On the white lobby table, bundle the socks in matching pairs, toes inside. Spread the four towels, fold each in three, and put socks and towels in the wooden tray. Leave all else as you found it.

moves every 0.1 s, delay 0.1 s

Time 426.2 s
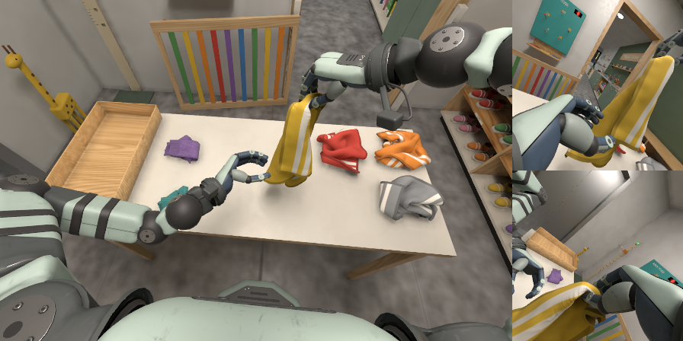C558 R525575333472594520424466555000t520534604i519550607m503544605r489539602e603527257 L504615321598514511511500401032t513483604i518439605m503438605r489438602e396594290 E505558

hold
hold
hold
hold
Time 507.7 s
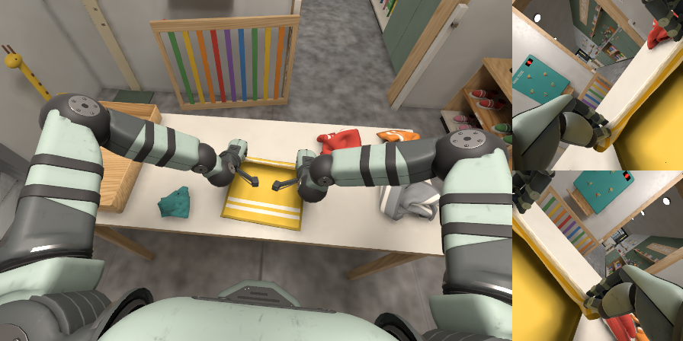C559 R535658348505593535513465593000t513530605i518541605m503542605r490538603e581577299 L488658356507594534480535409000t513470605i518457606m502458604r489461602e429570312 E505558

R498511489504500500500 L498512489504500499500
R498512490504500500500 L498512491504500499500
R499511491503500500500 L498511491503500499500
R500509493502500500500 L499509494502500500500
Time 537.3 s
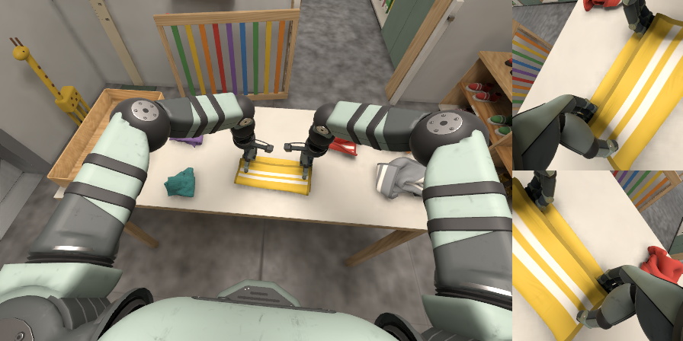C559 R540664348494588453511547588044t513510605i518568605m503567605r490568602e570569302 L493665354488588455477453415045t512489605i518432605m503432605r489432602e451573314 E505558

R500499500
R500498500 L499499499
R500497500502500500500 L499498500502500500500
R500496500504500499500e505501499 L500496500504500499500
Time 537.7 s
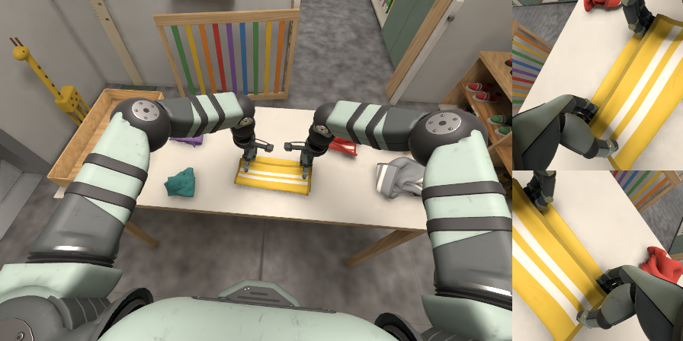C559 R540664348494588454511547588044t513510605i518568605m503567605r490568602e570568302 L493664354488589455476454415045t512489605i518432605m503432605r489432602e451573314 E505558

R500495499505500499500 L500495500504500499500e494501501
R500496499505500500500 L500495500505500498500
R500496500505500500500 L500496500505500498500
R500495500505500499500 L500495500505500499500
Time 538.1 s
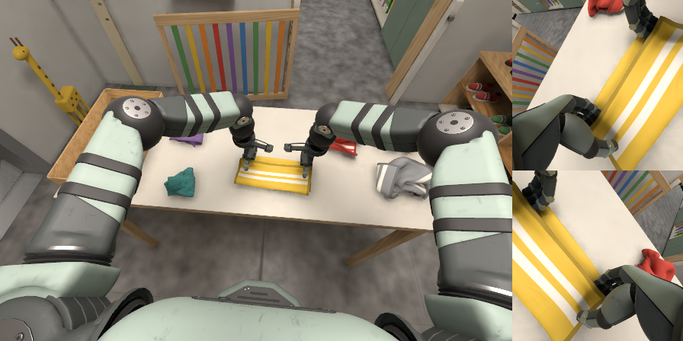C559 R540662349495591459511541590044t513510605i518568605m503567605r490568602e573568301 L493663355489591460476459412045t512489605i518432605m503432605r489432602e448572314 E505558

R500490500507500499500 L500491499506500499500
R500485500508500499500 L499486499508500498500
R500483499509500499500 L499483499509500497500
R499483499510500499500 L499483499509500497500
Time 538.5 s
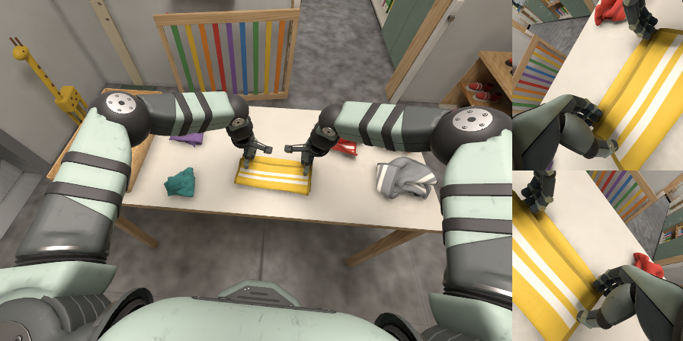C559 R540658350496595469512531594044t513510605i518568605m503567605r490568602e577563299 L493659356492595471475469408045t512489605i518432605m503432605r489432602e441568313 E505558

R500484499510500499500 L500483499509500497500
R500484500509500499500 L500484499509500498500
R500490499 L500490499
L500496499502500499500
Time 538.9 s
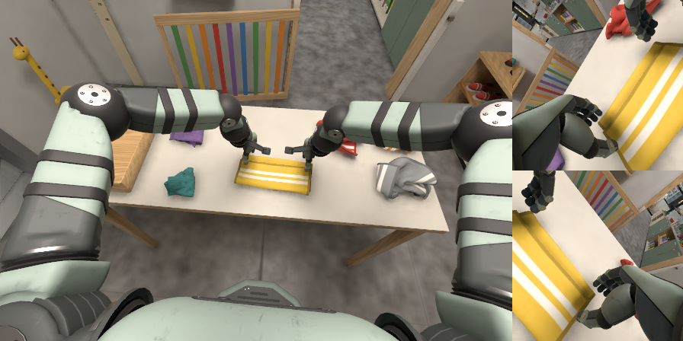C559 R540652350498598481512519597044t513510605i518568605m503567605r490568602e580560298 L493653356495598482474481405045t512489605i518432605m503432605r489432602e437565313 E505558

R500500499500500500500
R500500499
R500501498501500500500 L500501498
R498508494504500499500 L500508496504500499500
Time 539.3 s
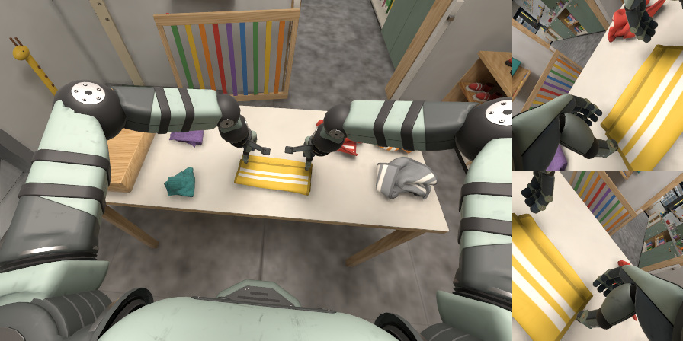C559 R540651350498598483512518598044t513510605i518568605m503567605r490568602e580559297 L493652356496599484474483405045t512489605i518432605m503432605r489432602e437564313 E505558

R496516490507500499500 L500516493507499498500
R495520488509499499500 L499521492509499498500e494520502
R495520489510499499500 L500521492509499498500e495520501
R495520489510499499500 L500521492509499497500
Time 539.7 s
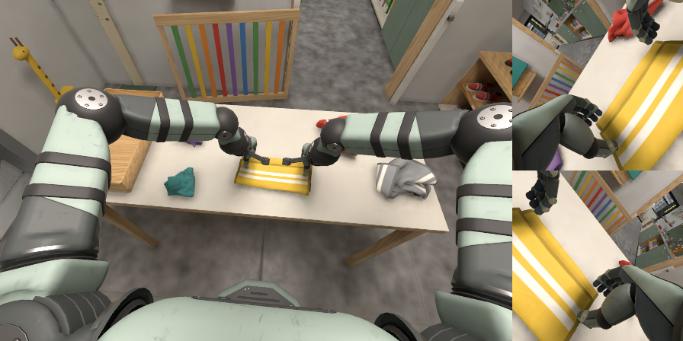C559 R539657348499600491512509599044t513510605i518568605m503567605r490568602e580563298 L493658355498600492474491404045t512489605i518432605m503432605r489432602e435569313 E505558

R496519489509499499500 L500519493509499497500
R498511492506500500500e502514500 L500512495
hold
R500500499 L500500498501500500500
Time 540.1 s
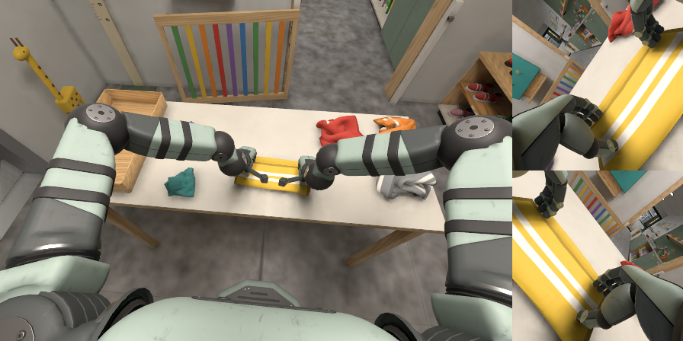C559 R538665345501600503511497599044t513510605i518568605m503567605r490568602e580569299 L494666353501600503476503403045t512489605i518432605m503432605r489432602e433575313 E505558

hold
hold
R499501499 L500501500
R500503499 L500503500
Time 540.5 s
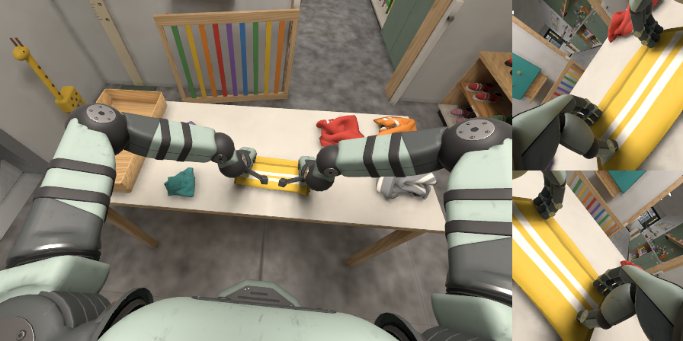C559 R538665345500600504511496599044t513510605i518568605m503567605r490568602e580570299 L493666352501600504476504403045t512489605i518432605m503432605r489432602e433575313 E505558

R500504499 L500504499
R500504499 L500504499
R500504499 L500504499
R500504499t500501500 L500504499
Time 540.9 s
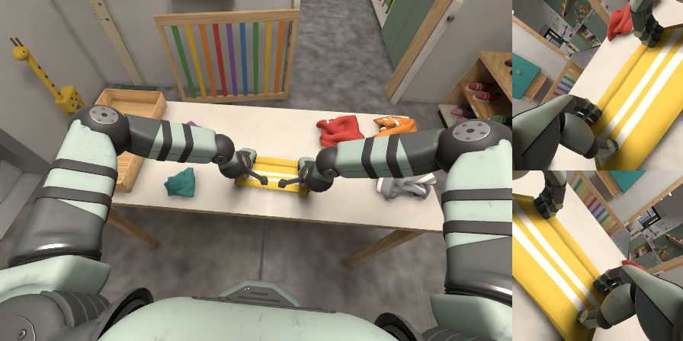C559 R538667345500600504511496599044t513510605i518568605m503568605r490568602e580571299 L493668353501600504476504403045t512489605i518432605m503432605r489432602e434576313 E505558

R500504499 L500504499
R500504499 L500504499
R500504499 L500504499i500500501
hold
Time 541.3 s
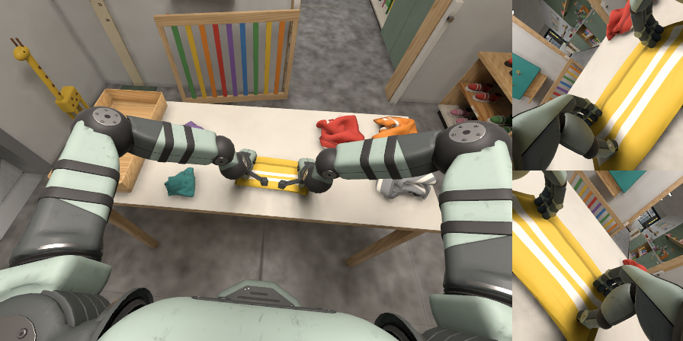C558 R538668345500600504511496599044t513511605i518568605m503568605r490568602e580572299 L494669353501600504476504403045t512489605i518432605m503432605r489432602e434577314 E505558

Lt501500500
Li499500500
Rt500502500i500498500m500498500r500498500 Lt501498500i500502500m500501500r500502500
Rt500505500i500495500m500495500r500495500 Lt501495500i500505500m500505500r500505500
Li500505500
Ri500495500m500495500r500495500 Li500505500m500505500r500505500
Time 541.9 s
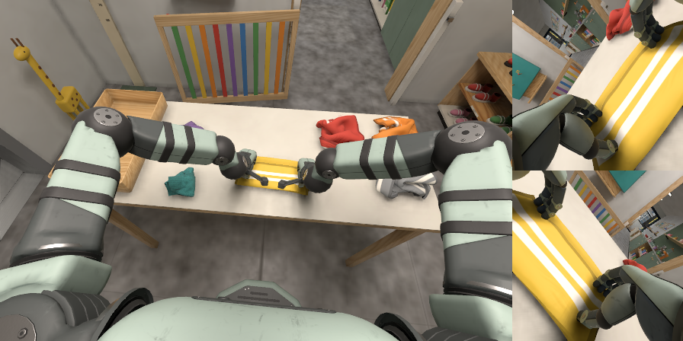C558 R538668345500600504511496599043t512511605i517567605m503566605r490567602e580572300 L494669353501600504476504403043t512489604i518434606m503434605r489433602e434577314 E505558

Rt500505500i500495500m500495500r500495500 Lt500495500i500506500m500505500r500505500
Ri500495500m500495500 Li500506500r500505500
Rt500505500i500495500m500495500r500496500 Li500507499m500505500r500505500
Rt500505500i500495500m500495500r500496500 Lt501495500i500507499m500504500r500505500
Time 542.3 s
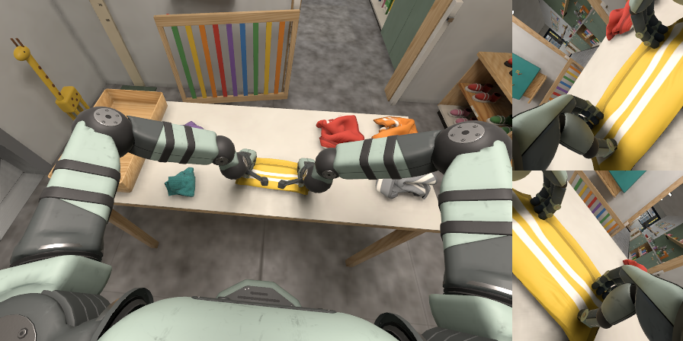C558 R538668345500600504511496599036t512512605i518561605m503561605r490561602e580572300 L494669353501600504476504403035t512487604i518440606m503440605r489439602e434577314 E505558

Rt500506500i500495500m500495500r500496500 Lt501494500i500507500m500504501r500505500
Rt500506500i500495500m500495500r500496500 Lm500504500r500505500
Rt500507500i500495500m500495500r500496500 Lt501494500i500505500m500505500r500505500
Rt501507500i500494500m500495500r500496500 Lt501494500i500507500m500505500r500505500
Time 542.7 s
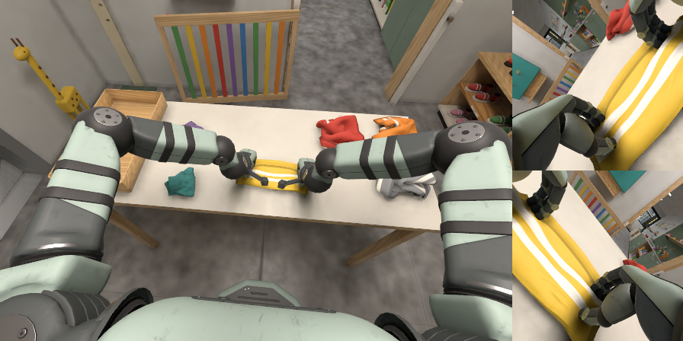C558 R538668345500600504511496599029t512515605i518556605m503556605r490557602e580572300 L494669353501600504476504403028t512485605i518445606m503445605r489445602e434577314 E505558

Rt501508500i500494500m500494500r500496500 Lt501493500i500507499m500505500r500505500
Rt501508500i500494500m500494500r500496500 Lt500493499i500508499m500505500r500505500
Rt500509499i500493499m500494499r500496500 Lt500492499i500508499m500505500r500505500
Rt500504499i500493499m500494499r500495500 Lt500497500m500505500r500505500
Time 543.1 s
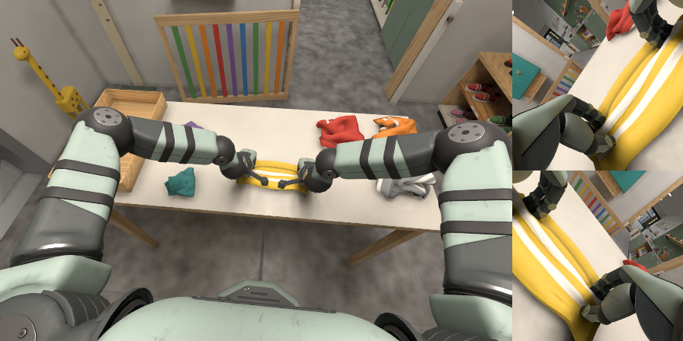C558 R538668345500600504511496599020t512518606i518551606m503550606r490552602e580572300 L494669353501600504476504403020t512483605i518451606m503450605r489450602e434577314 E505558

Ri500493500m500494500r500495500 Li500508499m500506500r500506500
Ri500493500m500494500r500495500 Li499503499m500506500r500506500
Ri500492498m500494499r500495500 Lm500507499r500506500
Ri500492498m500493499r500495500 Lm500507499r500505499
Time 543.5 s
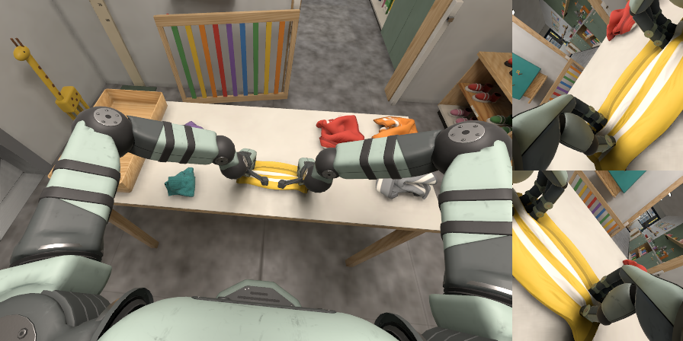C558 R538668345500600504511496599015t512518605i518546607m503546606r489547602e580572300 L494669354501600504476504403016t512483605i518455606m503454606r489457603e434577314 E505558

Rt500507499i500496499m500497499r500494500 Lt501489498i500506498m500504498
Rt501518496i499492497m501495498r500493500 Lt502477494i499512495m501506496
Rt502529491i498485493m501493495 Lt504467488i498518492m501509494
Rt503536486i497481490m501490494 Lt504465486i498519491m501510494
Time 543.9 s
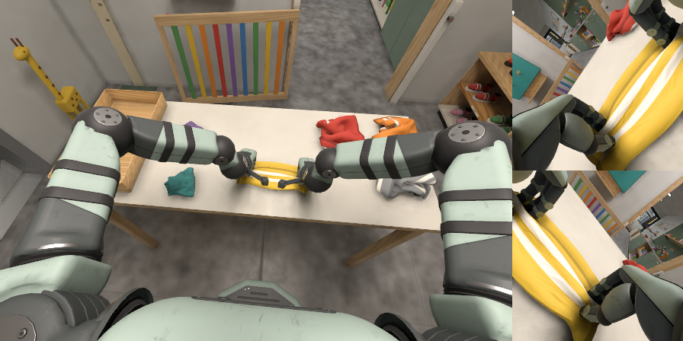C558 R538668345500600504511496599010t513519605i518541605m503543606r489541603e580572299 L494669353501600504476504403011t512480605i518456605m503457606r489461602e434577314 E505558

Lt504468487
hold
Ri497481490 Lt504468487i498518491m500511494
Rt503533487m502491496 Lm500511495
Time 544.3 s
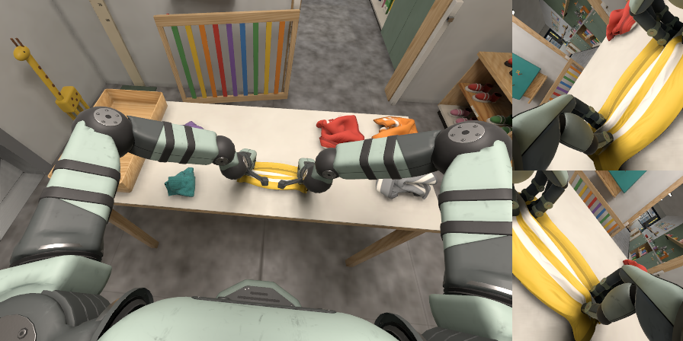C558 R538668345500600504511496599006t513522605i518541605m502541605r489540603e580572300 L494669353501600504476504403008t512477604i518457605m504457606r489460602e434577314 E505558

Li498519491
Rt503534486m502490495 Lt504468487m500512494
hold
Rm499490495 Lt504467486i498520490
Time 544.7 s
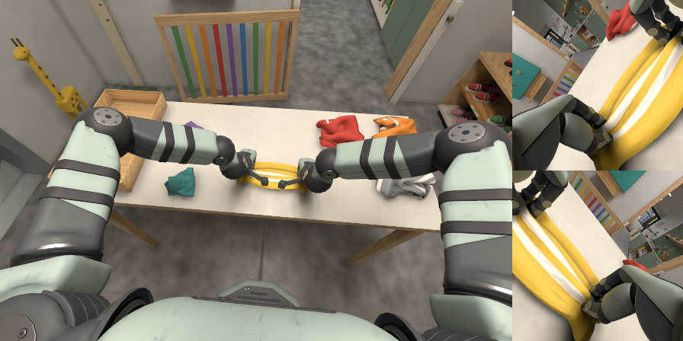C558 R538668345500600504511496599006t514522605i519541605m504540605r489539603e580572300 L494669353501600504476504403008t512477604i518457606m503457606r489460602e434577314 E505558

R500500499t503535486m502490495 L498501498m501512494
R500498499 L498499498
R500496499 L498497499
R500494499500500500500m501489494 L498494499r501502500
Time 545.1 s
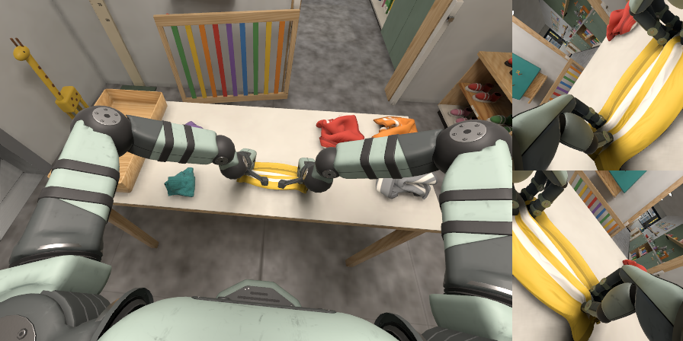C559 R538667345500600504511496599005t514523605i519541605m503540606r489539603e580571299 L494668353501600504476504403007t512477604i518458605m505457606r489460602e434577313 E505558

R500488498 L498489498
R501483498t502535485 L499483498
R501479499 L499479499
R501480499 L498480499
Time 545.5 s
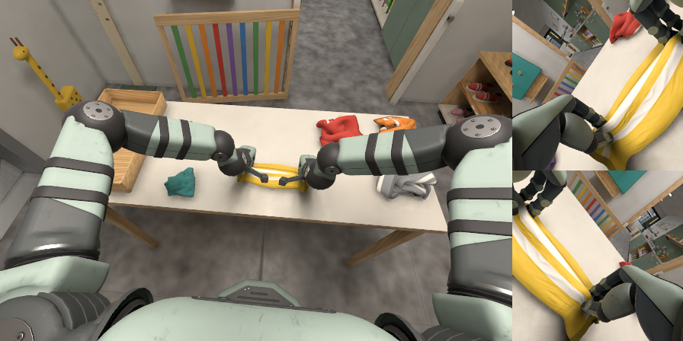C559 R538662344500600504511496599005t514523605i519541605m504540606r489539603e581568298 L494663352501600504476504403007t512477604i518458605m506457607r489460603e433573313 E505558

R501480499 L498480499
R501481499 L498481499
R501488499 L499488500
L499495500
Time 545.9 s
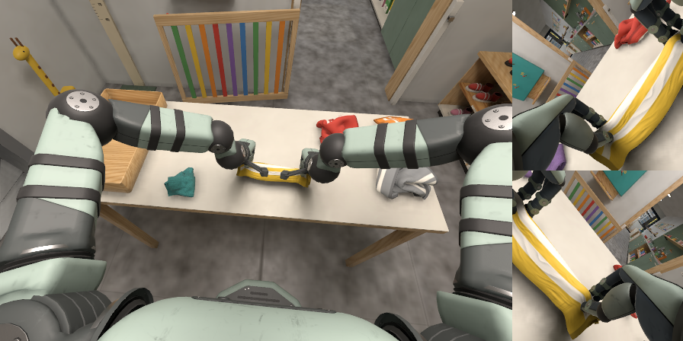C559 R538654345500600504511496599005t514523605i519541605m504541606r489539603e582561297 L493655353501600504476504403007t512477604i518458605m506457607r489460603e432567312 E505558

hold
R501500499
hold
hold
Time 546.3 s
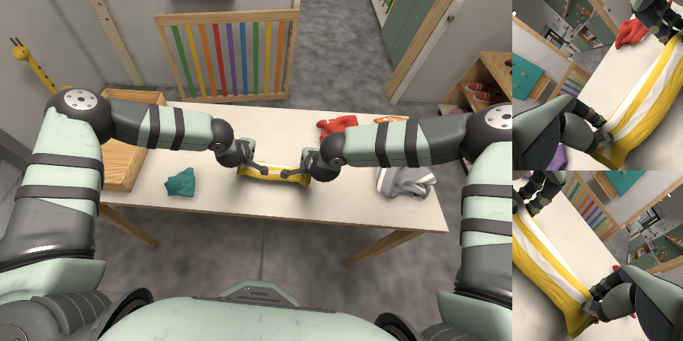C559 R538654345500600504511496599005t514523605i519541605m504541606r489539603e582561297 L493655353501600504476504403007t512477604i518458605m506457607r489460603e432567312 E505558

hold
hold
hold
hold
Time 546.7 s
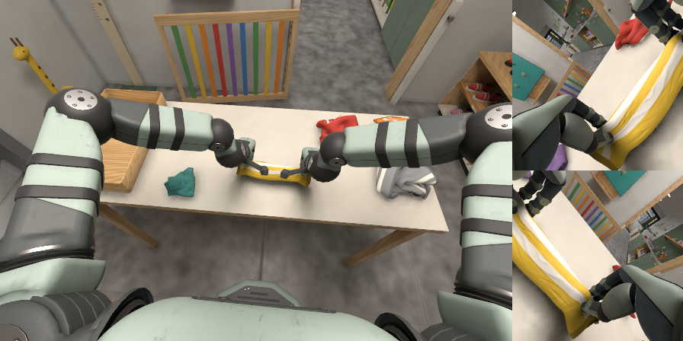C559 R538654345500600504511496599005t514523605i519541605m504541606r489539603e582561297 L493655353501600504476504403007t512477604i518458605m506457607r489460603e432567312 E505558

R498488502500493500500 L495489491500493500500
R495476506500485500500 L490477483500486500500e504489500
R493470508501482500500e515485489 L489470479500482500500e508486500
R492472508501482499500e512488491 L490472479500482500500e516479499
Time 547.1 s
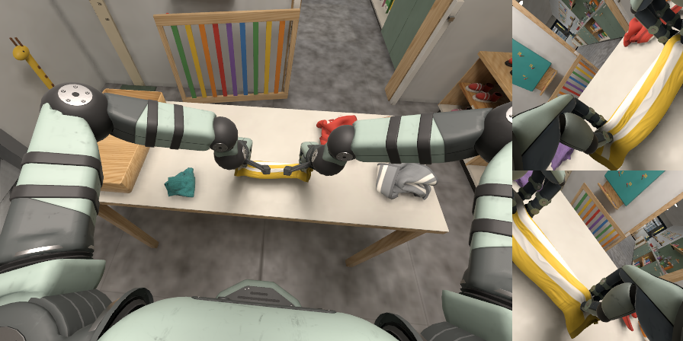C559 R536648346500600503497497600005t515523605i519542605m504540606r489538603e584558295 L491649348501600504489504401007t512477604i518458605m506457607r489460603e432565312 E505558

R489480508500482499500 L489481480500482501500e521476499
R487489508500482500500 L488491481499483501500e525481499
R485495508500482500500t501534485 L489496480499482500500e526483498
R484496507500482500500 L489496480500482500500e527483497
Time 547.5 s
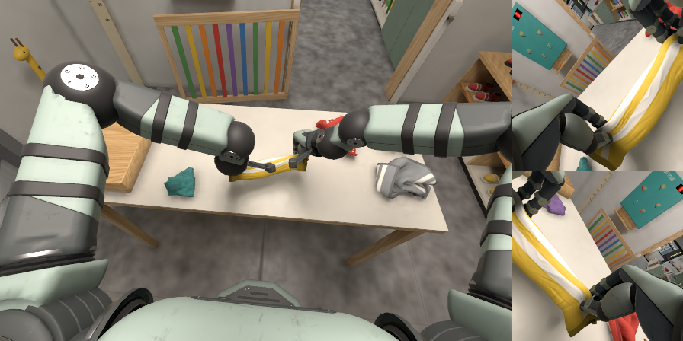C559 R531641350499600503472497596005t517523605i519542605m504540606r489538603e587554293 L487642341500600503514503401007t511477604i518458605m506457607r489460603e440556312 E505558

R483495506501483500500 L490495480500483500500e526484495
R483495506501483500500 L491495480500483500500r502506497e525485494
R482495506500482500500 L492496480500483500500e525486493
R481495506500482500500 L492496481500482500500e525486492
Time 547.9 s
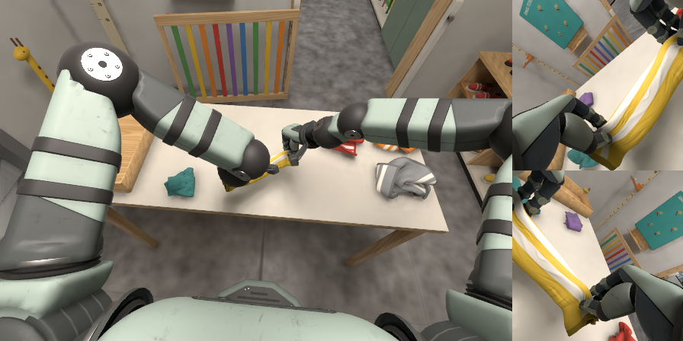C559 R524639353498600503449497586004t518523605i519542605m504539606r489538603e585554294 L483640333499600504538504408007t510477604i518459605m506457607r489460603e451549310 E505558

R480495506501483500500 L493496482499482500500m498513493e523487491
R480495506501483500500 L494496482499483500500e521488491
R479495505501483500500 L495496482500483500500e519490491
R478495504501483500500 L496496482500483500500e518490490
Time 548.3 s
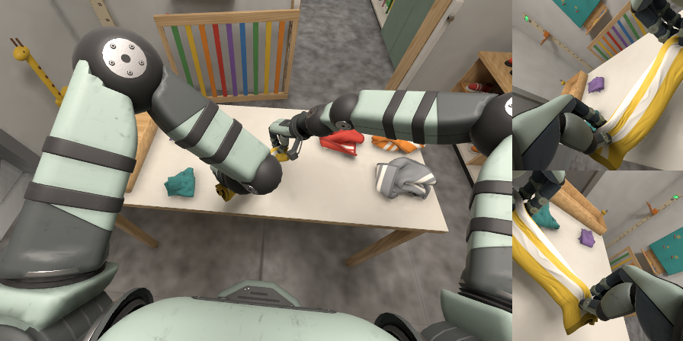C559 R515638355498600502429497571004t519524605i519542605m504539605r489538603e581555296 L481638326498600503560504420006t509477604i518459605m505457607r490460603e461543306 E505558

R477495504501482500500 L497496482499483500500e517490490
R477494504500482500500 L497496483499483500500e515490490
R476495503500483500500 L498496484499483499500t507467487e513491490
R476495502501483500500 L499496484499483499500e512491490
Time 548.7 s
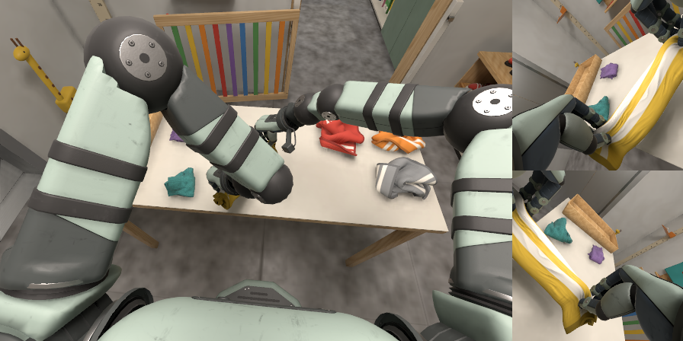C559 R505636356497600501414497550003t520524605i519542605m504538605r489538603e573556299 L479636320497600503578505438006t508477604i518459605m505457607r490460603e468538301 E505558

R475495501501483500500 L499496485499483499500e512492490
R475495501501483500500 L500497486499483500500t508467486e511493490
R474495500501482500500 L500497487499483499500e509494491
R474495499501482500500 L501497487499483499500
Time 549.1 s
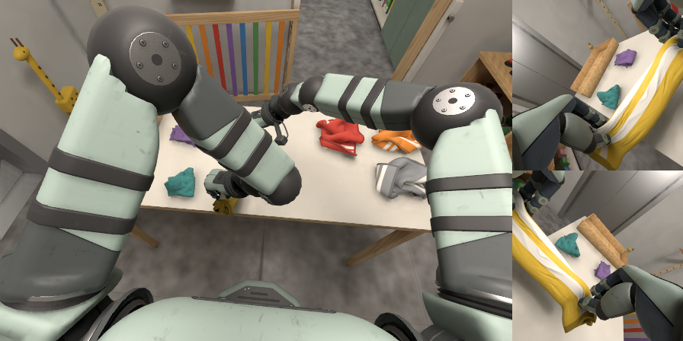C559 R495634356497600500404497528003t522524605i519542605m504537605r489538603e564557302 L479634314496600502591505460006t507476604i518459605m505457607r490459604e474534297 E505558

R473495498501483501500 L501496488499483499500
R475495498501484501500 L502497489499484499500e501500499
R484496499501490500500 L502498492499490499500e502499498
R494498500501496500500
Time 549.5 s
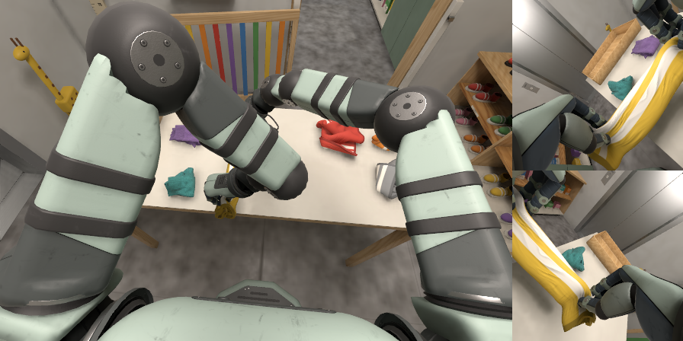C559 R485632355496600500400496504002t523525605i519542605m504537604r489538603e552559303 L479633311496600502598505483006t507476604i518459605m505457607r490459604e475533295 E505558

hold
R501499501 L503501497
hold
hold
